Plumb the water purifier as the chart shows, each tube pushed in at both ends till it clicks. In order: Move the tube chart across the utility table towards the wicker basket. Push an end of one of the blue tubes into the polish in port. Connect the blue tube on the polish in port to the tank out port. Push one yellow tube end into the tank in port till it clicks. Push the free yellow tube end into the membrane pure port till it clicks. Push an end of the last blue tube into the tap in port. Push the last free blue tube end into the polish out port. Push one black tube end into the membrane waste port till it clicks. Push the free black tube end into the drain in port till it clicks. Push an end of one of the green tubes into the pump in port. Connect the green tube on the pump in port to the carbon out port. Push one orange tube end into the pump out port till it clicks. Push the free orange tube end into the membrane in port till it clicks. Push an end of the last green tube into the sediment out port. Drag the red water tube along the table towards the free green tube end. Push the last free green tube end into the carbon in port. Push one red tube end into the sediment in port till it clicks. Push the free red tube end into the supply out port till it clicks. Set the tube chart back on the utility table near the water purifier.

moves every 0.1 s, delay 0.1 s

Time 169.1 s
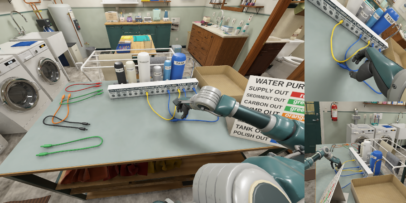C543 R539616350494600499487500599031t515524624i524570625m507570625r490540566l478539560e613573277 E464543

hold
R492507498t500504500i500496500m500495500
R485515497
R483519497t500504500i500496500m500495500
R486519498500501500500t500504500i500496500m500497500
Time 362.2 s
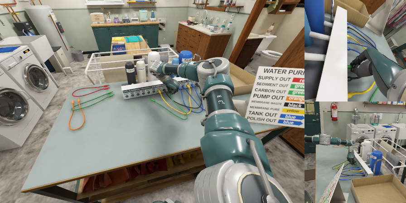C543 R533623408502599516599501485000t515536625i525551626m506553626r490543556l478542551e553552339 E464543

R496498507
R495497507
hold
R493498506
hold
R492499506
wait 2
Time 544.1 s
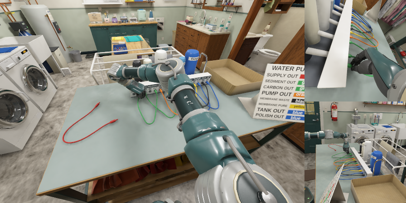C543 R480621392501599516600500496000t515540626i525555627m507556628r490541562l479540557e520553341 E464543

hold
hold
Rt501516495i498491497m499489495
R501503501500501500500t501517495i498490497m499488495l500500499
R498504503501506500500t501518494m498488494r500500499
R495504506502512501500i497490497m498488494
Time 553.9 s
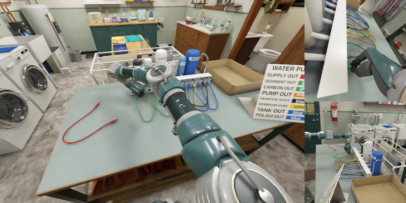C543 R478622397503599517598501478000t515537625i524552626m507552627r490543556l478542551e510558339 E464543

R497498503
R498498501501499500500
R502499497500492500500
R506500493499485500500
R507500491499485499500
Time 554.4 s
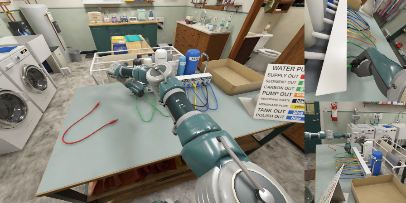C543 R479623396502599517599501485000t515537625i524551626m507552627r490543556l478542551e515555339 E464543

R505500490499490499500
R502499492
R500499495499499500500
Rt503531486i495484493m498483490
Rt502523491i496488495m498487493r500501499l500501499
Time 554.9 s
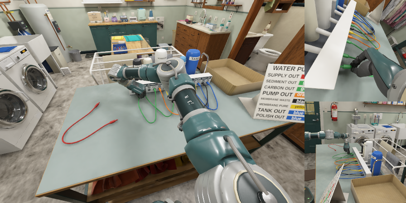C543 R480623393501599515600500497000t515537625i524551626m507553627r490543556l478542551e519554340 E464543

Rt502520493i497490496m499488494
hold
R500499499t502518493i498490496m500489494r500500501l501499501
R499499500501501500500t501509497i499499499m499498497r500498504l501498503
R499499500501502500500t500495499i500511500m499511498r500497508l501499504
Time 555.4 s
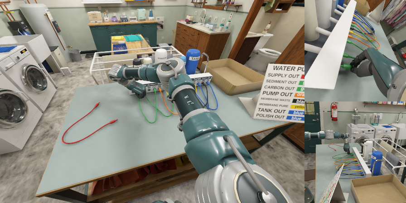C543 R480623393501599515600500497001t516536625i525552626m507553627r490543557l478542551e519554340 E464543

R499499499t500488499i499516499m499516498r500498505l501498508
R498499498t500485500i499516499m499515499
Rt500490500m499508500r500500502
R499495496500498500500t500497500i499504500
R501484492498494501500r500500502
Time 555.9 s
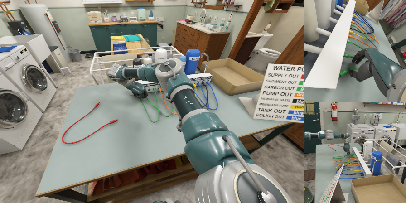C543 R479622393501599516600500496031t515524624i524570625m506570625r490540563l479540559e519554340 E464543

R504476484497489501500r500500502
R509476471496485502500r500500502
R511481463496483502500
R511485463496485501500
R507490470496488500500e523489497
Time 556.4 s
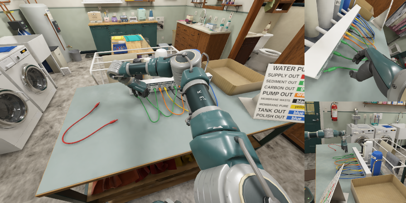C543 R483612379495599509598503521031t515524624i523570625m506570625r490540566l479540559e535545340 E464543

R503495483
hold
hold
R500500499500500500500
R500499499
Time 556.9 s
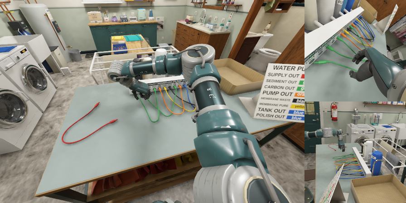C543 R484611375495600507596503526031t515524624i523570625m506570625r490540566l479540559e538543339 E464543

hold
hold
hold
R501500499500494500500t500504500i500496500m501496500
R502501501500488499500
R503501502500481499500t500504500i500496500m500496500
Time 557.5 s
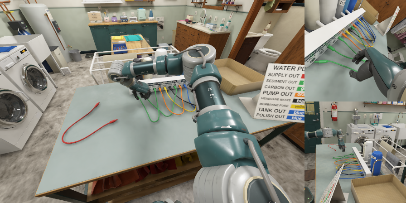C543 R485611376495600506593502537024t516527624i523566625m507567625r490540566l479540559e540542339 E464543

R503502503500475499500t499504500i500496500m500496500
R503502504500471498500i500496500m500496500
R504502504500470498500t500504500i500496500m500496500
R504502504500470498500t500504500i500495500m500496500
R504502504500471499500t500504500i500495500m500496500
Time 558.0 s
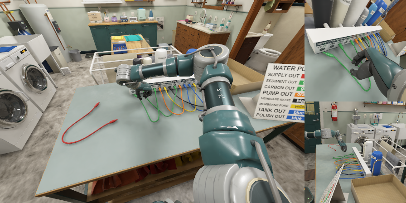C543 R486612379496600503566501575014t515532624i523561625m506561625r490540566l479540559e550542338 E464543

R503502504500471499500t500504500i500495500m500495500
R504502504500471498500t500504500i500495500m500495500e525501493
R504502504500470498500t500504500i500495500m500495500e526502492
R503502503500470498500t500504500i500495500m500495500e525505492
R503503503500470499500t500504500i500496500m500495500
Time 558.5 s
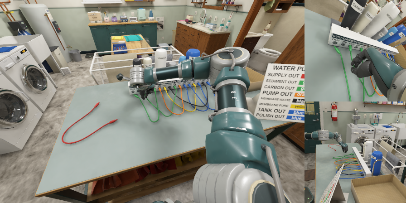C543 R488614381499600500513500599000t515539624i523553626m506553625r490540566l479540559e563544334 E464543

R503504503500472499500t500504500
R503507502500477499500t500502500m500499500
R502510502500483499500t501509497i499494498m499495498r500500499l500500499
R502517501500490499500t502521491i497489495m499490494r500500497l500500497
R501523500t503524489i497488494m499488493
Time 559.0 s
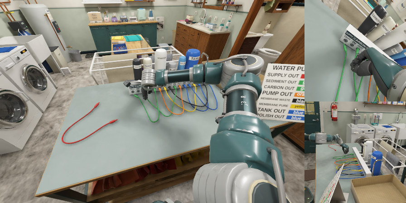C543 R490619383501600500482500598000t515543624i523550625m506549625r490540564l479540558e571548331 E464543

R499525498t501514495i498493497m499494497r500500497l501500497
R496522497501499501500t501504498i499498499m500498499r500500497l501501498e497513503
R489513493501496500500t501505498i498495499m502498499l500500498
R483505488500493500500t502519492i497489496m500492496r500500497l500500498
R477501485500492500500t504531484i495483492m499486492r500501498l500500498
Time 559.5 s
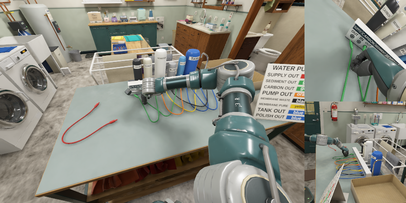C543 R484628381500600500474500597000t515544623i524549625m506548624r490540559l479540554e568552333 E464543

R477501484500492500500t504531483m499486491r500501498l500501498
R479501483500491500500r500501498l500501498
R481501481499491500500r499501498
R482501480499492500500l500501499
R483501479500493500500r499501499l500501499
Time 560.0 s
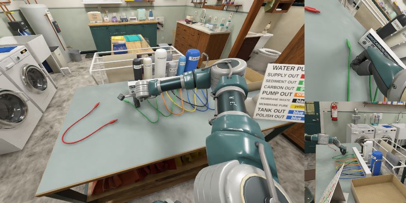C543 R475628373500600500462500592000t515547622i524548625m505547624r490542557l478541552e563551335 E464543

R484501479500494500500r500501499
R486499480500495500500r500501499e493495502
R492488488500499500500
R499475497500503500500
R502467502500504500500
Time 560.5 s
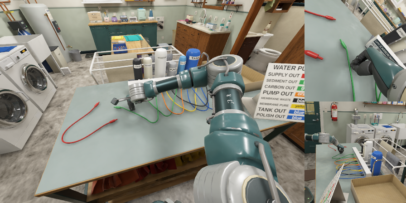C543 R471621367500600500459500591000t515547622i524548625m505547624r490543556l478542551e561548335 E464543

R502470502500504500500
R501481501
Rt504524487i495487493m500489493r500501499l500500499
Rt502516492i497491496m500493496r500501498l500501498
Rt501508496i498496498m500497498r500501498
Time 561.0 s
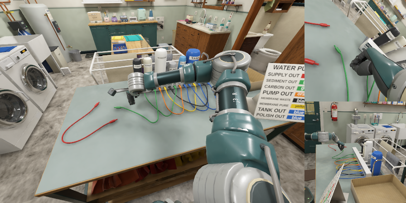C543 R471614368500600500461500592000t516548622i526546624m505547623r490543555l478542550e562545335 E464543

Rt499498500i498502501m500502501r500501498l500501498
Rt499496501i499502501m500502502r500500501l500499501
Rt498497500m500502501r500499503l501498503
Rt499498500i500499500r500498504l501498504
Rt499498500r500499504l501499504
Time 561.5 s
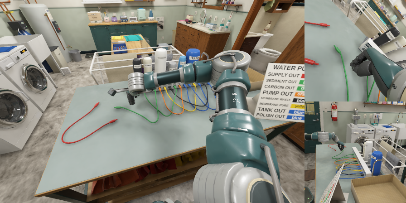C543 R471614368500600500461500592000t515545622i525550626m505549624r490542557l478541552e562545335 E464543

Rr500499503
R500498499t499498500i501500500m499502501e498496501
R500489504500502500500t499489502i502508502m500511503r500500502l500500502e500491500
R499479509500503500500t499473503i502524503m499524504r500498503l500500502
R499474512500503500500t499464501i500533501m501535501r500498504l501498505
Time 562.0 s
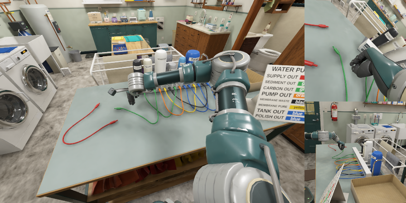C543 R471612370500600500463500593011t514534624i527559628m504560627r490541561l478541555e562544335 E464543

R499471514500503500500t500472500i499526499r500498504l501498503
R499474516500503500500i498516497m501516498r500500502l500499503
R498478519500504500500i498507498r500500502
R497484522500503500500t500499500i498503499r500501501l500500501
R497490524500503500500m501500499
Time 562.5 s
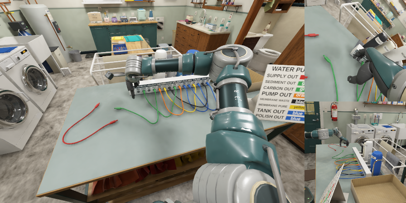C543 R470600381500600500469500595066t514506624i524587626m505588626r490540566l478539560e560541335 E464543

R497496525t501501500m501499499
R496498525501502500500i500499500
R496499525501503500500
R496499525
R496500525500502500500
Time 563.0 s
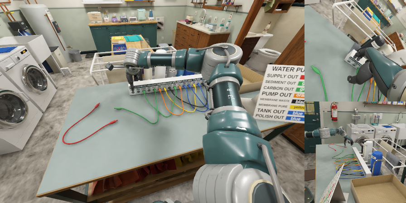C543 R468599395500600500473500596065t515507624i524586626m506587625r490540566l479539560e553541337 E464543

R496500525501503500500
R496500525501503500500
R496499525501502500500e481499503
R496499524500502500500e480501503
R497498522501502500500
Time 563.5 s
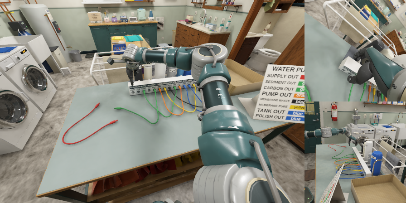C543 R466600407500600500477500597065t515507624i524586626m506587625r490540566l479539560e544541338 E464543

R498499513
R499499503501501500500
R500499498
hold
R500499498500500500500
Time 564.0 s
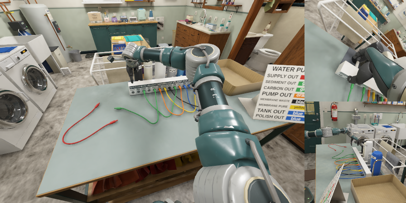C543 R466599411500600500478500598065t515507624i524586626m506587625r490540566l479539560e541542339 E464543

hold
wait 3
R500508499
R500517499
R500523499
R500522498
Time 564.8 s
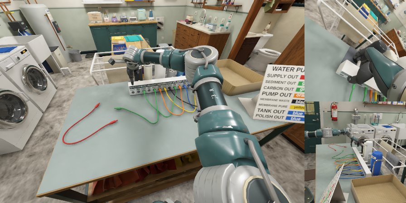C543 R466607411500600500478500598065t515507624i524586626m506587625r490540566l479539560e541545339 E464543

R500521498
R500518498
R500511498
hold
hold
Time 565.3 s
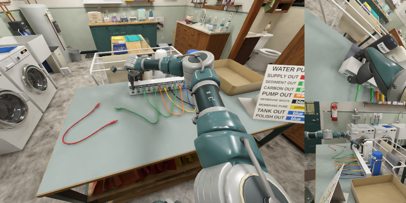C543 R466613411500600500478500598065t515507624i524586626m506587625r490540566l479539560e540548340 E464543

R500499499
hold
Rt500504500i500499499m500497500
Rt500507500i500496499m500495500
Ri500496500
Rt500505500i500494500m500495500
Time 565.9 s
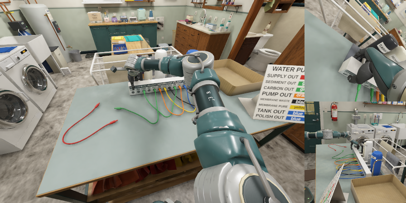C543 R466613411500600500478500598057t515511624i524584625m506583625r490540566l479539560e540548340 E464543

Rt500504500i500494500m500495500
Rt500504500i500495500m500495500
Rt500499500i500495500m500495500
Ri500495500m500495500
Rt500508500i499497500m500497500
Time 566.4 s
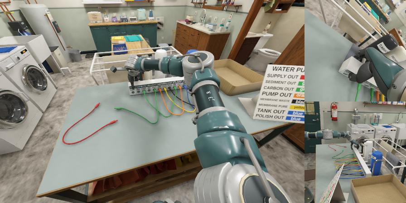C543 R466613411500600500478500598048t515514624i524577625m506577625r490540566l479539560e540548340 E464543

Rt502526495i499491498m500491497r500500498l500501498
Rt503541488i498483496m500484494r500500497l501500497
Rt504542486i498480495m500481493l501501497
Rt504542486i498478495m499479493r500500497l501501497
Rr500500497
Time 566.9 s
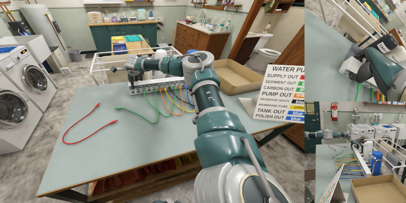C543 R466613411500600500478500598044t515517624i524576625m507576625r490540563l479540557e540548340 E464543

Rt504542485l500500498
Rr500500497l500500498
R500499498
R500499497r500501497l500501498
R502499494500499500500
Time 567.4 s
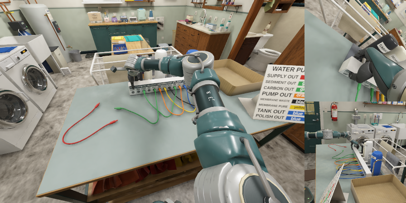C543 R466613411500600500478500598043t515517624i524576625m506576625r491540558l479541553e540548340 E464543

R503498491500498500500
R504498488500497500500i497476494m500477492r499501499l500501498
R505498485500497500500
R506498484500497499500t503538486i497473493m499475491r499501499
R506498483499497499500t503537486i498473494m499474492r500502499
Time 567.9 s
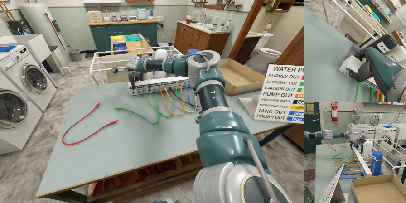C544 R468613407500600501474499597043t517524624i524583626m507582626r490542556l478542551e546547337 E464543

R507498481499497499500
R507498480499497500500
R507498479498497500500
R507498479498497499500
R507498479498497499500
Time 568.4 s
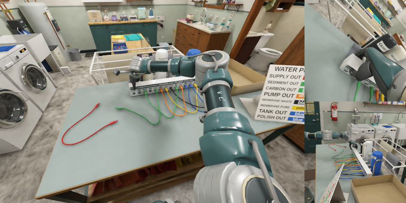C544 R471613401500600502469498595043t518529623i525588626m507587627r490543556l478542550e552546336 E464543

R507499480498497499500
R507499480498497499500
R507499480498496499500
R508499480
R507499480498497500500
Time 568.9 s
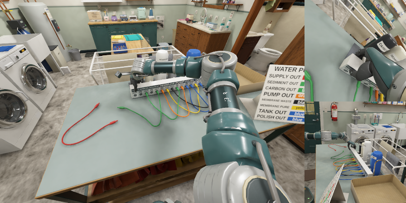C544 R473613397500600502465498594043t518529623i525588626m507587627r490543556l478542550e557547334 E464543

hold
R503499487
R502499489498499499500
hold
hold
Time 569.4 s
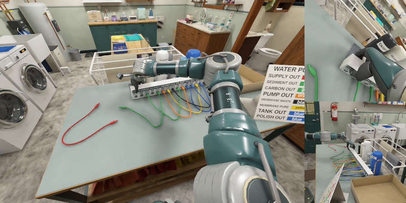C544 R474613396500600502463498593043t518529623i525588626m507587627r490543556l478542550e559547335 E464543

hold
hold
R502499490
R504499487498498499500
R505499485498497499500e505498498
R505499484
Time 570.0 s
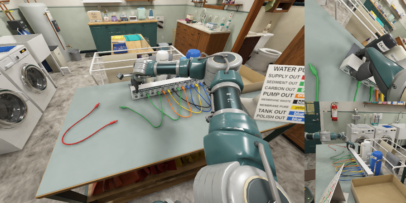C544 R475613394500600502462498592043t518529623i525588626m507587627r490543556l478542550e560546334 E464543

R504499485498498500500
hold
hold
hold
hold
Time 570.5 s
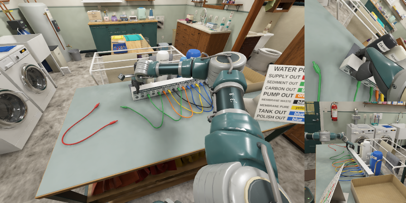C544 R476613393499600501461498592043t518529623i525588626m507587627r490543556l478542550e561546334 E464543

hold
hold
hold
hold
hold
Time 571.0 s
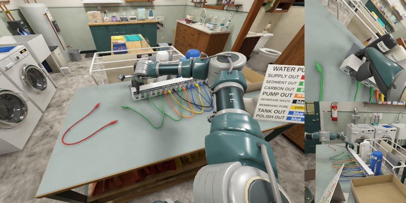C543 R475613393499600501461499592043t517526624i525585626m507584627r490543556l478542550e561547334 E464543

Rt502534485i497470494m499471491
hold
hold
R498499498499501499500t503537484i498473494m499474492
R496499501500502499500
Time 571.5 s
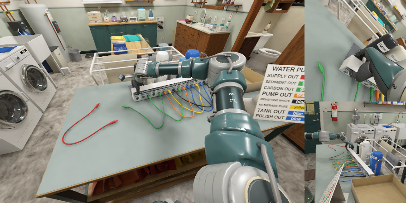C543 R475613393500600500461500592043t516523624i524582626m507581626r490543556l478542550e560547335 E464543

R495499503500502500500t504537485i498475495
R495498504t503529491i498482498m499482496
R496498503t501512498i499495500m500495499
Rt501502500i500503500m500503500
Rt501502500i500504500m500504500
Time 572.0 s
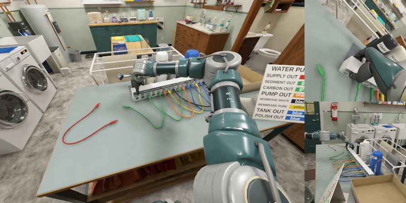C543 R474613395500600500463500593046t515518624i524579626m507579626r490543556l478542550e557547337 E464543

R498499500t501502499i500505500m500504500
Rt501502499i500504500m500504500
Rt501497500i500506500m500506500r500499501l500499501
Rt501490500i500507500m500507500r500499502l501497503
Rt501489500i500504500m500503500r500498506l500499504
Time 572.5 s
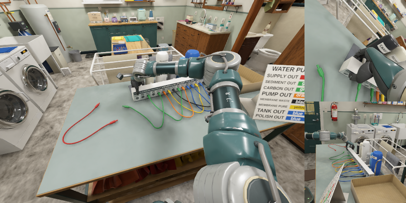C543 R474613396500600500463500593059t515513624i524588626m507587626r490542557l478541552e557547336 E464543

Rt500494500i499500500m500499500r500499504l500499503
Ri500497500r500499507l500499506
Rt499502501i500497500r500499505l501499504
R500497499r500499503l501500504
R500487498t500501500r500500502
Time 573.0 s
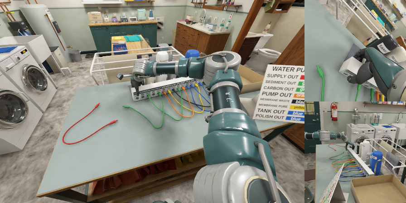C543 R474613396500600500463500593064t515507625i524586626m507586626r490540565l479539558e557547336 E464543

R499476497t500502500i500498500m500497500l500500501
R496472490t500507500i500493500m500491500
R492474481t500511500i500489500m500488500
R486481468t500511500i500488500m500487500
R482487459t500510500i500493500m500494500
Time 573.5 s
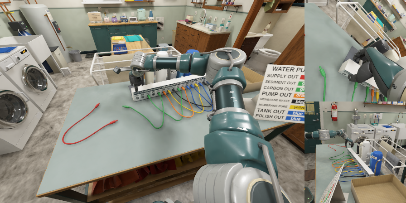C543 R472602391500600500463500593046t515516625i524577626m507576626r490540566l479539559e558542335 E464543

R483491460t500503500i500494500m500495500e496490499
R487493468t500503500
R493496482t500504499i499496499m500496499
R497499493t501514497i499492498m499493497r500500497l500500498
Rt500501500i500500499m500500499r500499500l501500500
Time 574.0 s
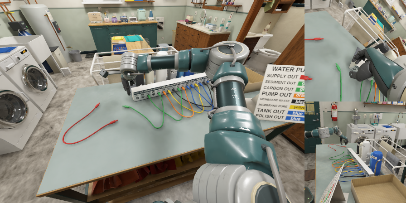C543 R465598376500600501463500593025t515527624i523567625m506567625r490541566l478539559e557539335 E464543

Ri500502501r500500501l500500501
R501500497500501500500m500504501
R506503495500506501500
R511509493499512501500
R511517493499519502500
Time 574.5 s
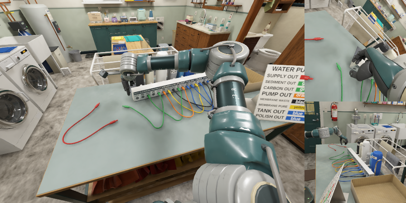C543 R467599375499600500468500595030t515525625i523569626m506569625r490540566l478539560e558540335 E464543

R507524495500523502500
R503527497500525502500
R501527498500524502500
R500524498500520502500
R500520498500514501500
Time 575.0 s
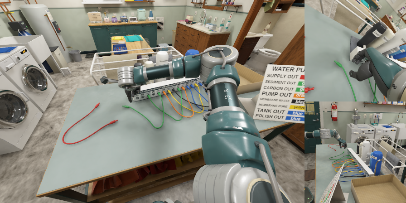C543 R470613374495600501511500599030t515524625i523569626m506569625r490540566l478539560e551544338 E464543

R500512498500507501500
hold
R500499499
hold
hold
